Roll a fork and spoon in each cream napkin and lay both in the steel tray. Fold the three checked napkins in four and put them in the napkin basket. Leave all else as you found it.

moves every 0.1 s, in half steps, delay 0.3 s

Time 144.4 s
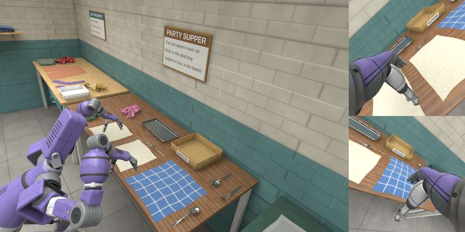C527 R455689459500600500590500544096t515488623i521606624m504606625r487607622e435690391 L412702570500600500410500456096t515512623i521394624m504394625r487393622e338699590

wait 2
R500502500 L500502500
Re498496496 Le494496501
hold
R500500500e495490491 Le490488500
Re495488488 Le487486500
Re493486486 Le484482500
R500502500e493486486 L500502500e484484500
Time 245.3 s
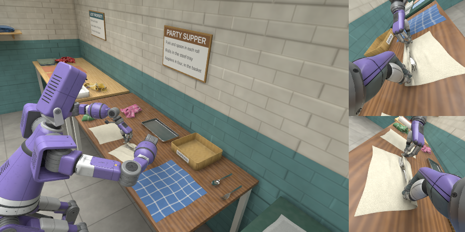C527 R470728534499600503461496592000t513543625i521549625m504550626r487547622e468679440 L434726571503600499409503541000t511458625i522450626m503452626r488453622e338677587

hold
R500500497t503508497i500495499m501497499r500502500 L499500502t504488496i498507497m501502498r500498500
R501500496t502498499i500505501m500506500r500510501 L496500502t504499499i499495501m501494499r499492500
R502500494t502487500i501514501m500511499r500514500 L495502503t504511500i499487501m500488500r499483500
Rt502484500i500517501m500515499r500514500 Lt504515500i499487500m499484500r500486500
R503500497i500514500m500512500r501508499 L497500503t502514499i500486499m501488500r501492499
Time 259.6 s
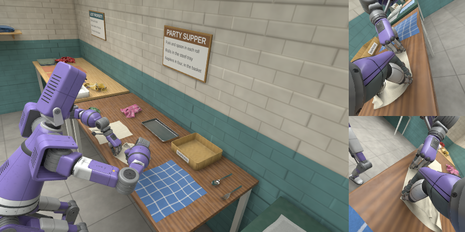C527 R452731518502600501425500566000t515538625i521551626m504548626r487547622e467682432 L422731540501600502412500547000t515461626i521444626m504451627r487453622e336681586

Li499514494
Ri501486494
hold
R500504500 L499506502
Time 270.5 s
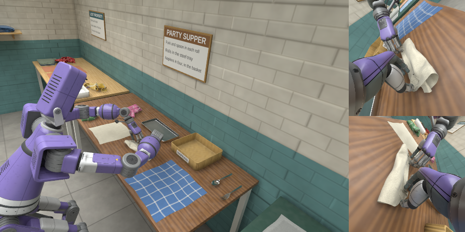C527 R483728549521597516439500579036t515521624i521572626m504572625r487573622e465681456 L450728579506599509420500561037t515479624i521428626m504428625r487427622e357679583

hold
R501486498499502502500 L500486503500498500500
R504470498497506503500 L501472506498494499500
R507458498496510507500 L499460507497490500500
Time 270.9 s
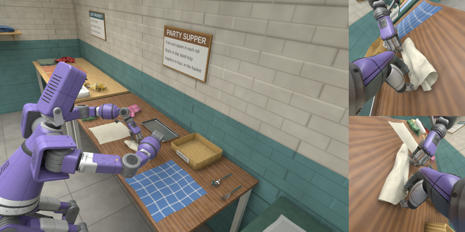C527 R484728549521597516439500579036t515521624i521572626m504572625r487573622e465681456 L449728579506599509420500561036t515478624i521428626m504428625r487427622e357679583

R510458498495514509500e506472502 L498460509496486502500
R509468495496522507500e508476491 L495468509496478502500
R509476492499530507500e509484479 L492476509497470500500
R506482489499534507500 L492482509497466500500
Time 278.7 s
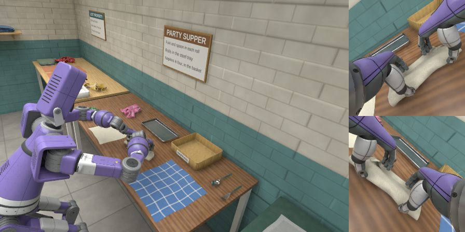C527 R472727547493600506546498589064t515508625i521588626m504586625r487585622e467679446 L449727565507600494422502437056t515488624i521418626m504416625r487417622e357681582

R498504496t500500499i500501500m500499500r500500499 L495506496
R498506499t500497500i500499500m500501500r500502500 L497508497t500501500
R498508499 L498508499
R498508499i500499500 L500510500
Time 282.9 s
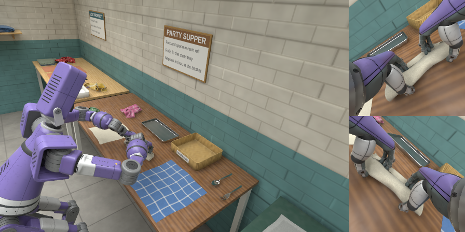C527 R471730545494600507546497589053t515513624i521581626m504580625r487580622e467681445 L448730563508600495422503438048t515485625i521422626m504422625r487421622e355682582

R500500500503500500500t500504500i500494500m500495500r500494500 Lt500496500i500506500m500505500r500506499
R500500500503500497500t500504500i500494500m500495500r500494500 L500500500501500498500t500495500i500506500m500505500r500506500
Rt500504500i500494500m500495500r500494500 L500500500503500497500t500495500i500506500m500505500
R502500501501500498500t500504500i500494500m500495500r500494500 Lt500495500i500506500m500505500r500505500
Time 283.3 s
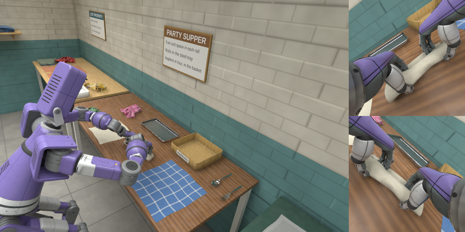C527 R471730545494599508546495589041t515518624i521575626m504574625r487574622e467682444 L448730563509599496421505438037t515481625i521428626m504428625r487428621e355683582

Rt500504500i500494500m500495500r500494500 Lt500494500i500507500m500505500r500505500
Rt500504500i500494500m500495500r500494500 Lt500494500i500507500m500505500r500505500
R499502502t500505500i500494500m500495500r500494500 Lt500494500i500508500m500505500r500505500
R500502503t500505500i500494500m500495500r500494499 L502502501t500494499i500508499m500505500r500505500
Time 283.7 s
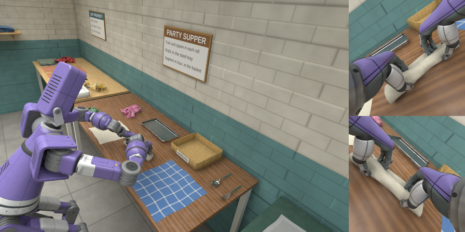C527 R471730545496599509546494588030t515523624i521567626m504568625r487566622e467682443 L448730563511599497421506438026t515475625i521434626m504434626r487435622e354683582

Rt500505500i500494500m500495500r500494499 Lt500493499i499510499m500506500r500505500
R502502501t500505500i500493500m500495500r500494500 Lt499493500i499509499m500506500r500505500
Rt500506500i500493500m500495500r500495500 L500502500t500498500i499504499m500506500r500506500
Rt500506500i500492499m500495500r500495500 Lm500506499r500506500
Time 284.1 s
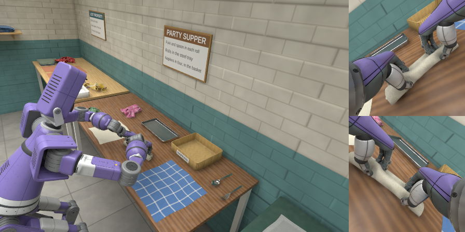C527 R471730545496599509546494588018t515528625i521560626m504561625r487558621e467682444 L448730563511599497421506438016t515471625i522440627m504441626r487441622e355683582

Rt500507500i500491498m500495500r500495500 Lm500507499r500506500
Rt500508500i500491498m500495500r500495500 Lm500507499r500506500
Rt500505499i500496499m500494500r500495500 Lt500489498i500506498m500503498
Rt500504499m500494500 Lt500483496i500509497m500504497
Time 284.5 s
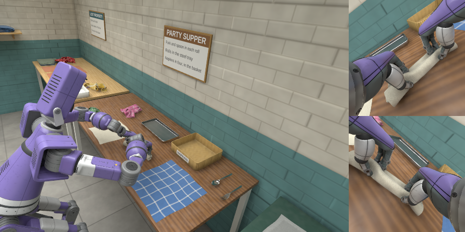C527 R471730546496599509546494588009t515531625i521555627m504555626r487552622e467682444 L448730563511599497421507438015t515473626i521442626m504445627r487448622e355683582

Rt500507498i499496499m500496499 Lt501478494i500511496m501505497
Rt500515497i499493498m500498498
Rt501520495i499490497m500497497 Li499511496
Rt502524493i499488496m500495497
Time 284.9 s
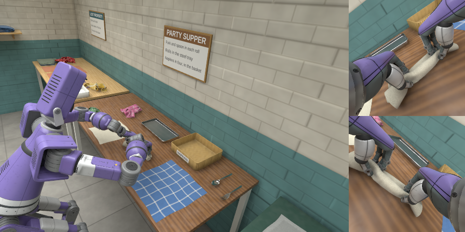C527 R471730546496599509546494589007t515530626i521553626m504551627r487548622e467682444 L448730563511599497421506438010t515471625i521444626m504446626r487452622e355683582

hold
hold
hold
hold
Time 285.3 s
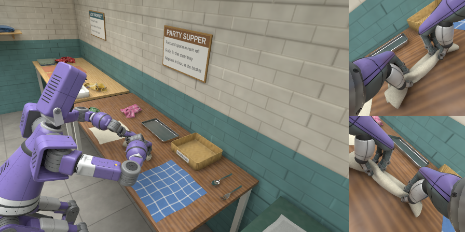C527 R471730545496599509546494588005t515532626i522552626m504551626r487547622e467682444 L448730563511599497421506438010t516471625i522444626m504446626r487452622e355683582

R500498500 L500500500
R500494500 L500496500
R502488501503498500500 L500490500501500498500
R502482501i498488495 L502484501
R500478500503500500500 L500480500501500498500
R500478500e504484498 L500478500501500498500
R500478500503500500500 L500478500
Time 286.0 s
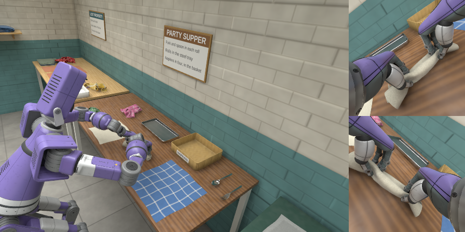C527 R471729546496599510546493589005t515532626i522552626m504551626r487547622e467681443 L448729563511599497422507438010t516471625i522444626m504446626r487452622e355682582

R500478500 L500480500501498498500
R500480500501500498500 L500482500
R500480500501500498500 L500480500501500498500
R500482500503500500500 L500480500
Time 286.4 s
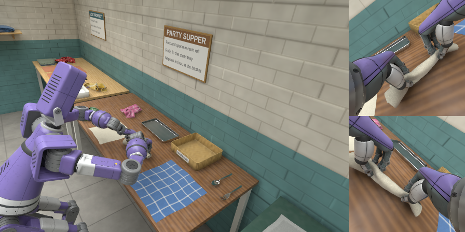C527 R471724546496599512546491589005t515532626i521552626m504552626r487547622e468679443 L448725563512599498422508438010t516471625i522444626m504446626r487452622e355681583

R500484500 L500484500501500498500
R500488500 L500488500
R499492502 L500492500
hold
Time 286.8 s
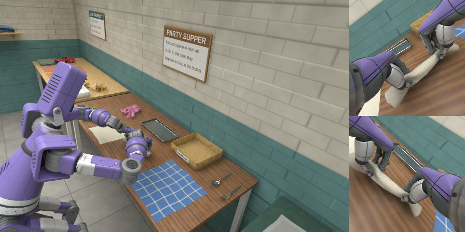C527 R471720546497599513546490588005t515532626i521552626m504552626r487547622e468677442 L448721563513599499422510438010t516471625i522444626m504446626r487452622e355679583

R500498500
hold
hold
hold
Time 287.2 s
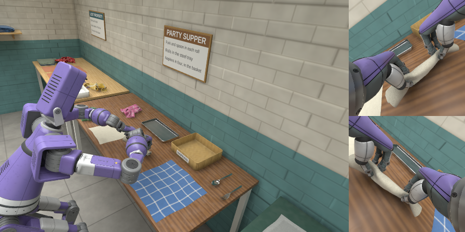C527 R471719546497599513546490588005t515532626i521552626m504552626r487548622e468677442 L448719564513599500422510438010t516471625i522444626m504446626r487452622e355679583

hold
hold
hold
hold
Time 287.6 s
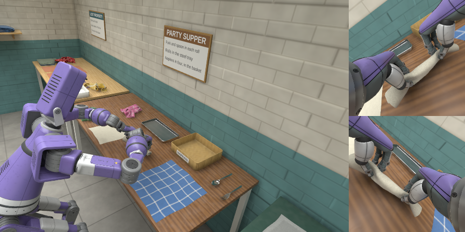C527 R471719546497599513546490588005t515532626i521552626m504552626r487548622e468677442 L448719563513599500422510438010t516471625i522444626m504446626r487452622e355679583

hold
hold
R500492500503502500500 L503492503503502500500
R503484500504506498500 L506482505504506498500
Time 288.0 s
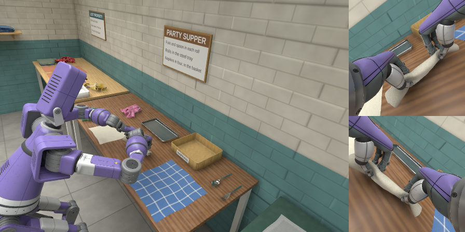C527 R471719546497599513546490588005t515532626i521552626m504552626r487548622e468677442 L448719563513599500422510438010t516471625i522444626m504446626r487452622e355679583

R506476502503508497500 L512474507503508497500
R509472505503510497500 L517472511503510497500e501480506
R512472504505512497500 L521474515504514495500
R513478506507514495500 L524478517507516495500
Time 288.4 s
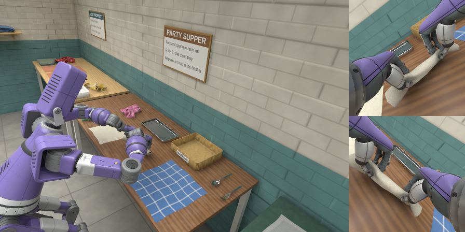C527 R472717546498599515548488587005t515532626i521552626m504552626r487548622e468676442 L449717564514599501421512440010t516471625i522444626m504446626r487452622e355678584

R516480508506516492500 L529480518506516492500
R520484511506516492500 L530484520506514492500
R520488511506514492500 L530488520506514492500
R520492511507512495500 L529492518505512494500
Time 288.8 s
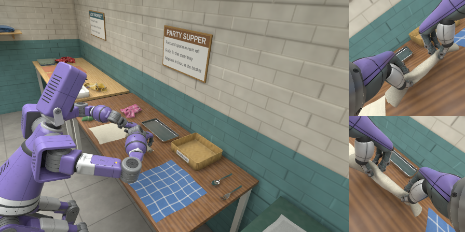C527 R474712547503598518555483582005t515532626i521553626m504552626r487548622e468676443 L454712567517598503416516449010t516471625i522444626m504446626r487452622e355675584

R515496510505508497500e499496507 L521496515504508495500
R511500506503506497500 L515498510504506495500
R505500504 L508500506
L503500503
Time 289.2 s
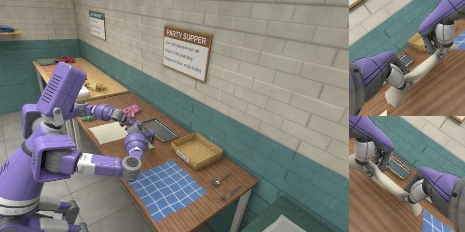C527 R479709549509597522562477575005t515532626i521552626m504552626r487548622e468676445 L460710572522597505412522457010t516471625i522444626m504446626r487452622e357674584

hold
hold
hold
hold
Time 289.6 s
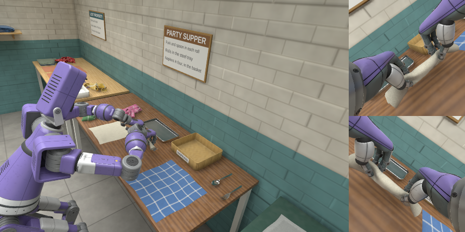C527 R480709550510597522563476574005t515532626i521553626m504552626r487548622e468675446 L462710573524597506412524459010t515471625i522444626m504446626r487452622e357674584

B501501500
B502503500
B503505500
B504506500
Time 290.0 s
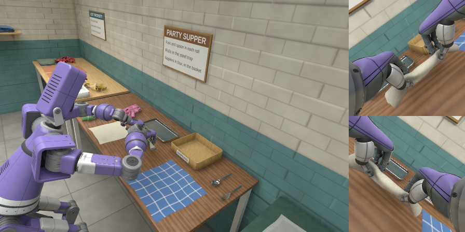C527 R480709550510597522563476574005t515532626i521553626m504552626r487548622e468675446 L462709573524597506412524459010t515471625i522444626m504446626r487452622e357674584

B505506500
B505507500
B505508500
B506508500
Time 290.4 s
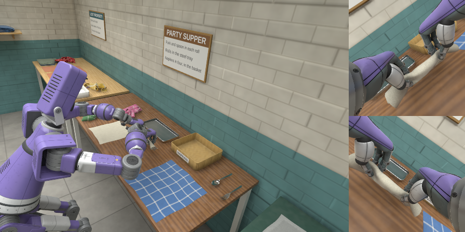C527 R480709553510597522563476574005t515532626i521553626m504552626r487548622e468675449 L462709575524597506412524459010t515471625i522444626m504446626r487452622e357674587

B506508500
B506509500
B506509500
B506508500
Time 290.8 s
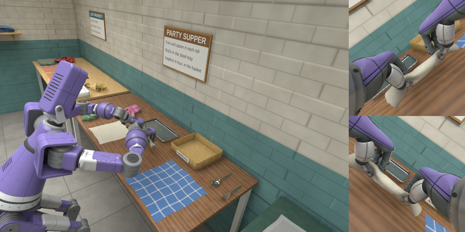C527 R479709557511597522563476574005t515532626i521553626m504552626r487548622e468675453 L461709579524597506412524459010t515471625i522444626m504446626r487452622e356674591

B505507500
B505506500
B504506500
B503505500
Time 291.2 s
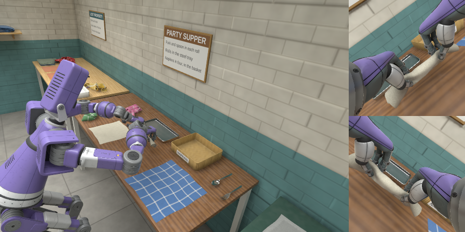C527 R479709561510597522563476574005t515532626i521553626m504552626r487548622e467675457 L461710584524597506412524459010t515471625i522444626m504446626r487452622e356674595

hold
B501502500
B501502500
B505506500
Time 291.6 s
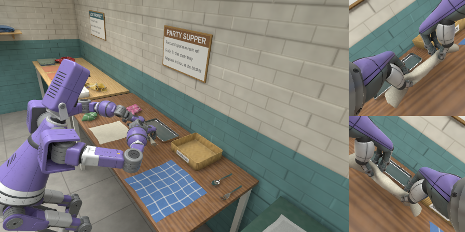C527 R479709564510597522563476574005t515532626i521553626m504552626r487548622e467675459 L461710586524597506412524459010t515471625i522444626m504446626r487452622e356674597

B510513500
B515521500
B519527500
B522531501
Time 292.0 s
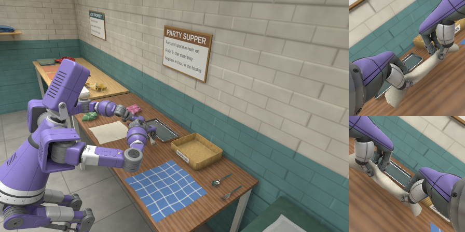C527 R479709565510597523563476574005t515532626i521553626m504552626r487548622e467675463 L461709588524597506412524459010t515471625i522444626m504446626r487452622e356674601

B523534501
B523533500
B521529500
B518525500
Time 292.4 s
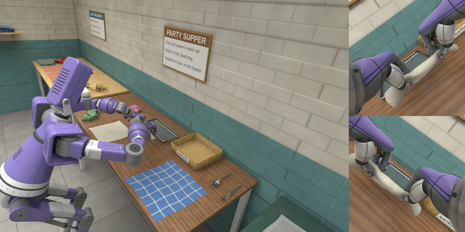C527 R478709580510597522563476574005t515532626i521553626m504552626r487548622e466675478 L460709603524597506412524459010t515471625i522444626m504446626r487452622e355674616

B513519500
B508511500
hold
hold
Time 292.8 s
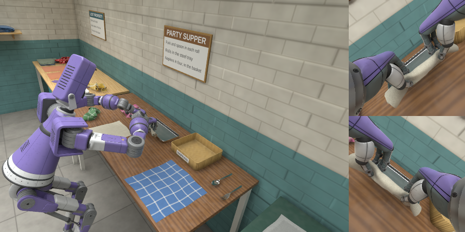C527 R477709595510597522563476574005t515532626i521553626m504552626r487548622e465675491 L459710618524597505412524459010t515471625i522444626m504446626r487452622e354674629

hold
hold
hold
hold
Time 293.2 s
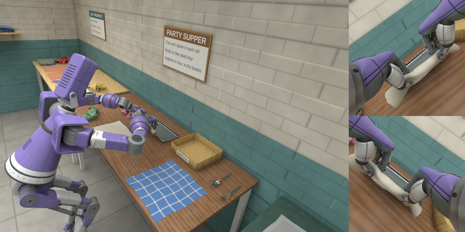C527 R477709596510597522563476574005t515532626i521553626m504552626r487548622e466675492 L459709619524597506412524459010t515471625i522444626m504446626r487452622e354674630

hold
hold
hold
hold
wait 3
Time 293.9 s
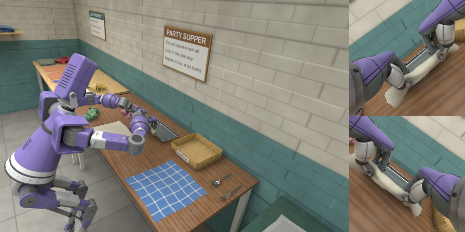C527 R477709597510597522563476574005t515532626i521553626m504552626r487548622e465675493 L459709619524597506412524459010t515471625i522444626m504446626r487452622e354674630

R500508500 L500508500
R500516500501500498500 L500516500501500498500
R502526501 L502526501
R503530503503500497500 L503530503503500497500
R505530504504500495500 L505530504504500495500
R506530505504500495500 L505530504504500495500
R512526510504500495500 L511526509504500495500
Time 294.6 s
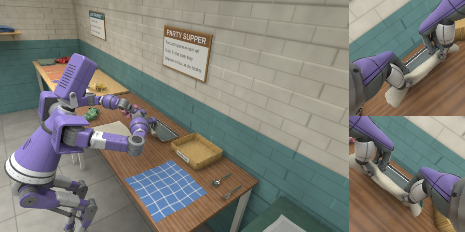C527 R477713597511597523563475574005t515532626i521553626m504552626r487548622e465678492 L459713620525597506412525459010t515471625i522444626m504446626r487452622e353677630

R517522514504500495500 L517522514504500495500
R523518519504500495500 L525518520504500495500
R526516522505500494500 L528516523505500494500
R528514523505500494500 L528514523505500494500
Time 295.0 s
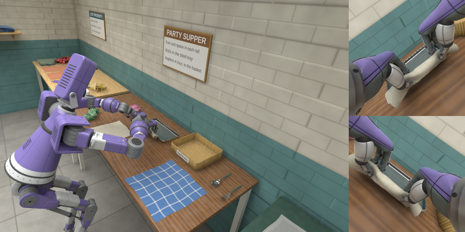C527 R479719599514596525562471573005t515532626i521552626m504552626r487548622e464682493 L461719621528596509413529460010t515471625i522444626m504446626r487452622e354681628

R528512523504500495500e496502517 L526512522504500495500m500506497e516502493
R526508522504500495500e498498519 L526506522504500495500e519498492
R526506522504500495500 L526504522e519500492
R528506523 L528506523503500497500e520502491
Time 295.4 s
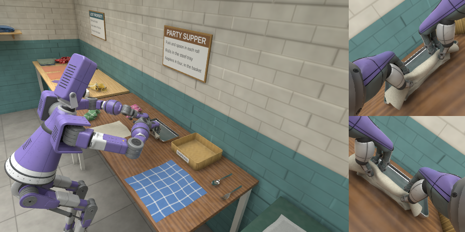C527 R485722603518594528561467572005t515532626i521553626m504552626r487548622e463684497 L467723626532594512414534461010t515471625i522444626m504446626r487452622e357683627

R529506521503500497500 L528508523502500494500e522504489
R528504523504500495500 L528508523
R526506522 L526506522503500497500
R528506523503500497500 L529506521
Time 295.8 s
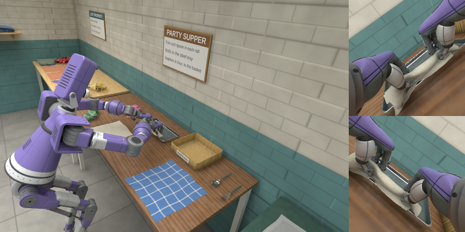C527 R491724608520593530560464572005t515532626i521553626m504552626r487548622e462683501 L473724631534593514415536462010t515470625i522444626m504446626r487452622e362683625

R529506521 L529506521503500497500
R528506523 L528506523
R526508522501500498500 L526508522
R526508522 L528508523501500498500
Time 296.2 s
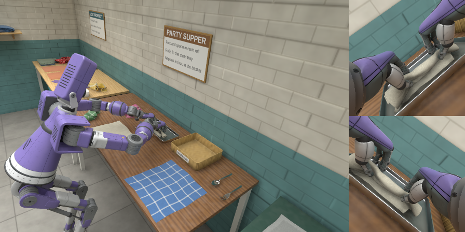C527 R497725613523592532559461571005t515532626i521553626m504552626r487548622e460684506 L479725635536592515416539462010t515470625i522444626m504446626r487452622e367683622

R526508522501500498500 L528508520
R525508520 L525508520
R520508516 L520508516
R515506513 L515506513
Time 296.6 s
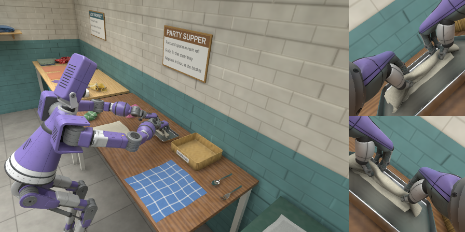C527 R503727617523592532558460571005t515532626i521553626m504552626r487547622e457683513 L485727640537592516416540463010t515470625i522444626m504446626r487452622e373682618

R511504509 L511504509
R506504505 L506506505
hold
hold
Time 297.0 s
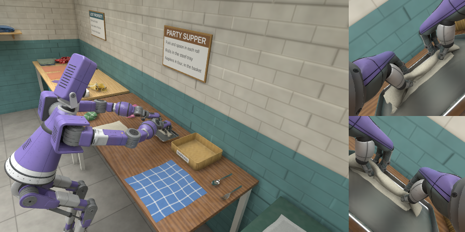C527 R507728621523592533558460571005t515532626i521553626m504552626r487547622e455682519 L489728643537592516416540463010t515470625i522444626m504446626r487452622e378681614

hold
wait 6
R500502500499500502500t501522493r501500500 L500504500499500502500m500506497
R500502500497500503500t501515495i500495498m500501499r500506500 L498504499497498503500t501487496i499505498m500500498r500495500
R498500499496500505500t500501498i500510501m500511500r500512500 L498502499496498505500t500499499i500492500m500490500r500488500
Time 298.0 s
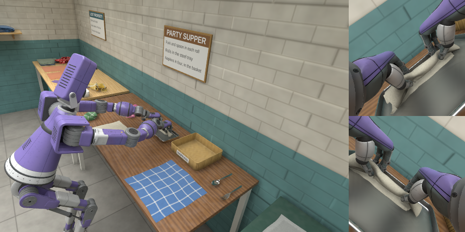C527 R507728621523592533558460571005t515532626i521553626m504552626r487547622e455682519 L489728644537592516416540463010t515470625i522444626m504446626r487452622e379681614

R498498499496500505500t500490499i500516500m500516500r499521500 L497500497496500505500t500508500i500486500m500488499r499479500
R498496499496500505500t499487499i500516499m501513499r501515500 L500496497496500505500t500511500i500486499m500486499r500485500
R498496499496500505500m501510500r501509499 L498494499496500505500m500490500r501491499
R498496499496500505500i500504499m500505500r501505499 L498496499496500505500t500507500r501494499
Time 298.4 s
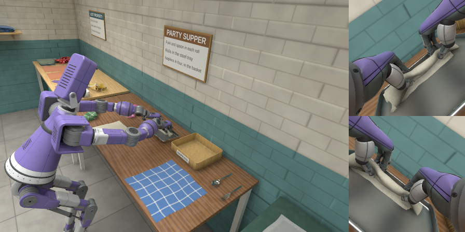C527 R507728621521593531559463572015t516532625i521562627m503562626r487560622e455681520 L489728643534593514415537461018t515470624i521437626m504437625r487439622e379680614

R498494499496500505500t500499500r500504500 L498496499497500503500t500503500i500499500
R498494499496500505500 L498496499497500503500t499500500
R498496499496500505500 L498494499496500505500t500499500
R498496499496500505500 L498494499496500505500
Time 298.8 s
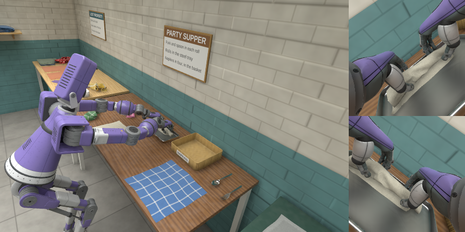C527 R507727620518594528560467573034t515522624i521571625m504571626r488571621e455679521 L489727643531594512414533460037t515480624i521427625m504428625r487428621e380679614

L500496497496500505500
R500496500499500502500 L498498499
hold
hold
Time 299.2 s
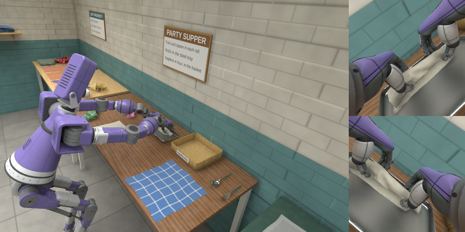C527 R506726620515595526561471573034t515522624i521571625m504571626r488572622e455678521 L488727642528595509413530460037t515479624i521427625m504427625r487427621e381678614

hold
R498488499 L500486500
R497474497e512482489 L498472499e493480512
R495458496 L495458496
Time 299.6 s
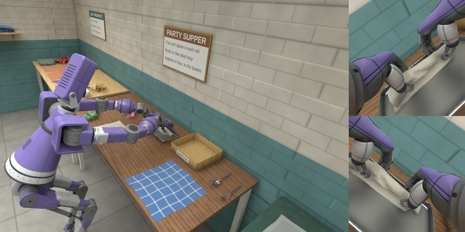C527 R506726620515596525561471573034t515522624i521571625m504571626r488572622e455678522 L488726642528596509413529459037t515479624i521427625m504427625r487427621e381677614

R494454492499500502500 L489454494
R492452488496500502500 L487454494499498504500
R490456481492502504500 L482458493498498509500
R490458474491502505500 L475460495496496512500
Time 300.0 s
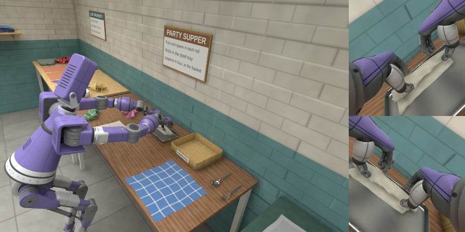C527 R505719619514596525561471574034t515522624i521571625m504571626r488572622e457674519 L487719642528596509413529459037t515479624i521427625m504427625r487427621e378673617

R491460464489502507500 L467462499496496512500
R493462455489502507500 L459464503496496512500
R492466447489502507500 L452468505497498510500
R494470438491502505500e522474448 L444472508497496510500
